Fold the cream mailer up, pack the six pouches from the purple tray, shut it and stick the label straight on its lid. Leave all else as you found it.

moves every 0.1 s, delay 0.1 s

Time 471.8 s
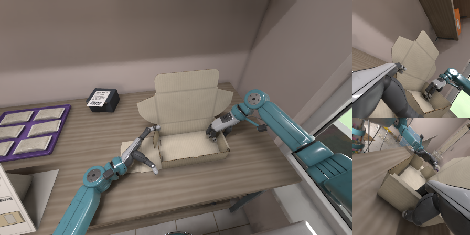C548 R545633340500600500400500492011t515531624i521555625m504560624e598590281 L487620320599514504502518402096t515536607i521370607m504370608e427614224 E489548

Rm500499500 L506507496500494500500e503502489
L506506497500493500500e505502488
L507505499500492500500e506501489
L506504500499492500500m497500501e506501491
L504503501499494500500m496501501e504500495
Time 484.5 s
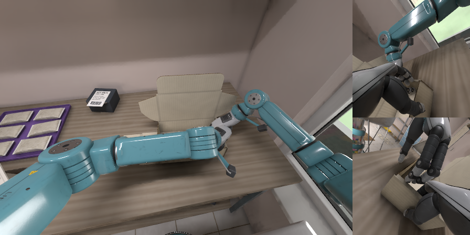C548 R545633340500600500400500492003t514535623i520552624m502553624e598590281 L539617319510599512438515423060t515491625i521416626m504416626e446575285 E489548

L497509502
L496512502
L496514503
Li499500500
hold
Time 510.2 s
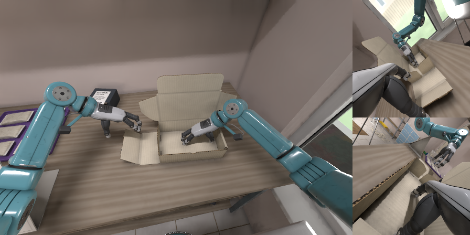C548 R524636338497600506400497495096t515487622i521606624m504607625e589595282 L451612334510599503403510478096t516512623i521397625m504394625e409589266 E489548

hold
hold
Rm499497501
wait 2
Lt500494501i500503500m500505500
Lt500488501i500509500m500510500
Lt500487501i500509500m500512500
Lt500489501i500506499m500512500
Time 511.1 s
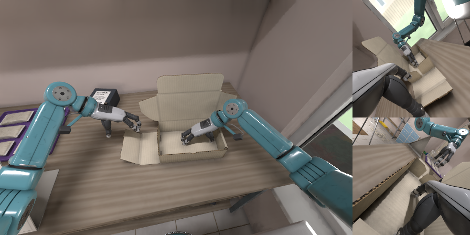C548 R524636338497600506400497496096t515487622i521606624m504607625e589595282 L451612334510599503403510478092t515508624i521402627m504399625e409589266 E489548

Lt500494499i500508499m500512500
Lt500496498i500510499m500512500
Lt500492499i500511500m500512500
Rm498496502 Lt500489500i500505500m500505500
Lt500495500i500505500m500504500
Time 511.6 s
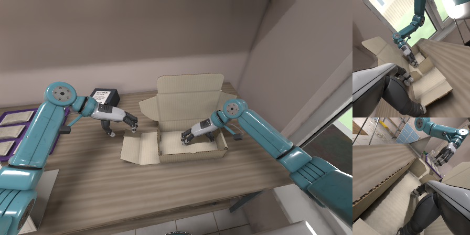C548 R524636338497600506400497496096t515487622i521606624m504607625e589595282 L451612334510599503403510478061t515494624i521417625m504418625e409589266 E489548

Lt500496500m500502500
Lt500496500
Lt500494500i500504500m500502500
Lt500499500i500501500m500501500
Lt500495500i500503500m500502500
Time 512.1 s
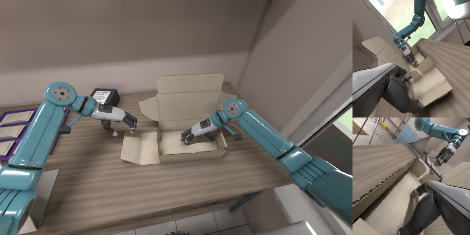C548 R524636338497600506400497495096t515487622i521606624m504607625e589595282 L451612334510599503403510478047t515484624i521423625m504422625e409589266 E489548

Lt500501500i500499500m500499500
Lm500499500
L498505501t500502500m500499500
L496515501499500501500
L494523500
Rm499496502 L496525501
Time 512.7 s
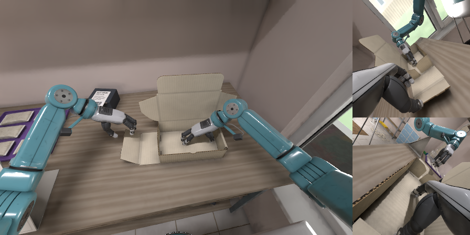C548 R524636338497600506400497495096t515487622i521606624m504607625e589595282 L450615334509600502403509478046t515484624i521423625m504423625e409590266 E489548

L498525501
L500524501
L502523502
L506519502500500499500
L509514502501500498500
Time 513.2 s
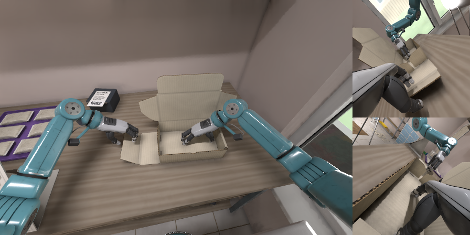C548 R524636338497600506400497495096t515487622i521606624m504606625e589596282 L450628334509600502403510478046t515484624i521423625m504423625e410593263 E489548

L512508502501500497500
L514504503501500496500
L515503503501500495500
L513503503500499496500
hold
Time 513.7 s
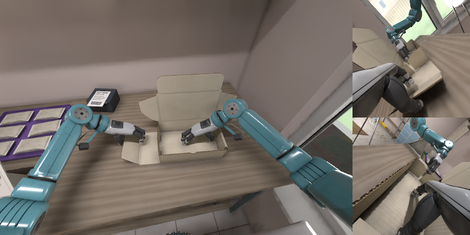C548 R524636338497600506400497495096t515487622i521606624m504606625e589596282 L457631334516599504404517478046t515484624i521423625m504423625e414595262 E489548

Lt500499500
hold
L500501501
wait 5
Lt500499500
Rm498496501
hold
hold
hold
Li500504500m500504500
Rt500506501 Li500505500m500505500
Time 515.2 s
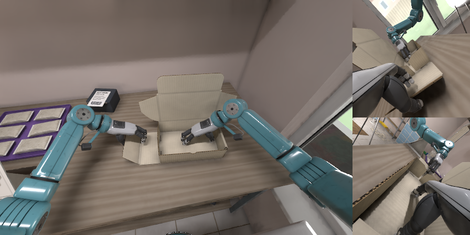C548 R524636338497600506400497495096t515487622i521606624m504607625e589595282 L458631334517599503404517478046t515484624i521423625m504423625e415596262 E489548

Rm499496502 Lm500505500
Li500505500m500505500
Li500504500m500505500
Li500504500m500505500
Li500504500m500505500
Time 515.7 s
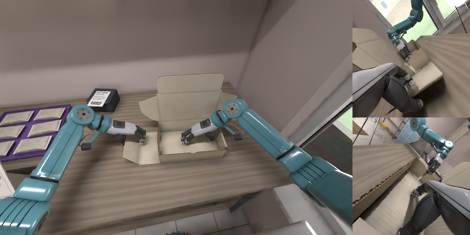C548 R524636338497600506400497495096t515487622i521606624m504607625e589595282 L458631334517599503404517478037t515483624i521431625m504431625e415596262 E489548

Li500504500m500505500
Li500504500m500505500
Li500505500m500505500
Li500505500m500505500
Li500505500m500505500
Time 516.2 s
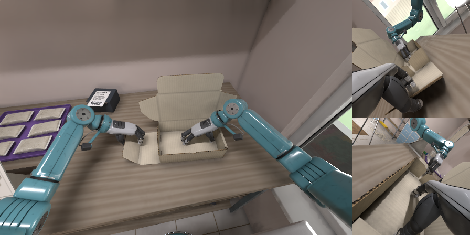C548 R524636338497600506400497495096t515487622i521606624m504607625e589595282 L458631334517599503404517478030t515483624i521437625m504439625e415596262 E489548

Rm499495502 Li500505500m500505500
Li500505500m500505500
Li500505500m500505500
Rt499506501 Li500505500m500505500
Li500505500m500504500
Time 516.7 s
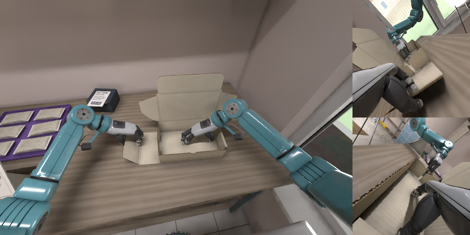C548 R524636338497600506400497495096t515487622i521606624m504607625e589595282 L458631334517599503404517478022t515483624i521445626m504446626e415596262 E489548

Lt501489499i500504498m500502499
Lt502476495i499511494m500505496
Lt503465489i499517490m501508494
Lt503467487i499517490m501510494
Rm498495501 L499501501500500500500t502475489i499516491m501512493
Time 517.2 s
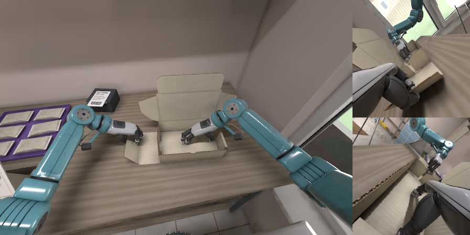C548 R524636338497600506400497495096t515487622i521606624m504607625e589595282 L458631334517598504404517478000t516467622i520454622m505450624e415596262 E489548

Lt503473488i499520490m500515493
Lt503472488m500516493
L498502502m502516492
Lt504471487i498519489
L500498502499500504500
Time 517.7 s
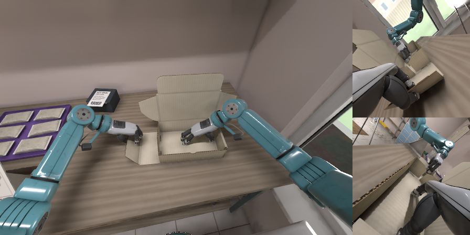C548 R524636338497600506400497495096t515487622i521606624m504607625e589595282 L459631334518598504404518478000t516467622i520455623m504452625e415596262 E489548

Rm499494502 L506489502498500510500
L512480503496500516500
L515478504495500518500
L517478504496500518500
L520477504497499516500e506476525
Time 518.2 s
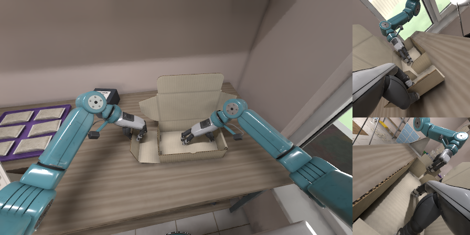C548 R524636338497600506400497495096t515487622i521606624m504607625e589595282 L463624335499600500402499479000t516467623i520456623m504453624e417592268 E489548

Rm499494503 L523477504497499514500e506471527
L525480504496500514500e513469528
L524485504496500513500e517472524
L513491503
hold
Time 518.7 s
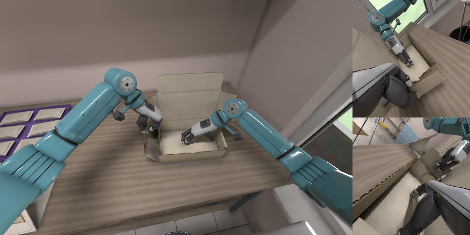C548 R524636338496600506400497495096t515487622i521606624m504606626e589595282 L474613336470595494407470479000t516467623i521456623m504453624e423577282 E489548

L499499501
Rm499495501 L500499501
hold
Rt500505501
Rm499494501
Rt501505501
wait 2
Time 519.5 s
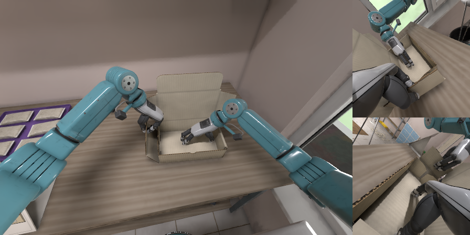C548 R524636338497600506400497495096t515488622i521606624m504607625e589595282 L475612336471595494407470479000t516467623i521456623m504453624e424577283 E489548

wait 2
L499500501500500500500t504471488
Rm499493502 L495503502501500494500t502486495i499509495m500506496
L491506502503500487500t500501500i500499500m500499500
Rt502505501 L491509502504500484500
L495510503504500484500t500501500i501498500m501498500
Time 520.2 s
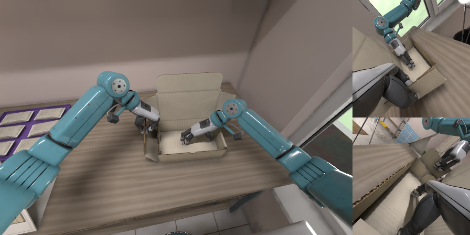C548 R524636338497600506400497495096t514488622i521606624m504607625e589595282 L473614336483598497404482479001t516469623i520455623m504452624e421579280 E489548

L496510502503500484500t500501500i500498500m500498500
L494510501503500483500t500502499i500497500m500496500
L492509501503500483500t500508500i500485501m500486500
L492508501504500484500t500514501i500480502m500481501
L492507501504500484500t499520501i500477502m500478501
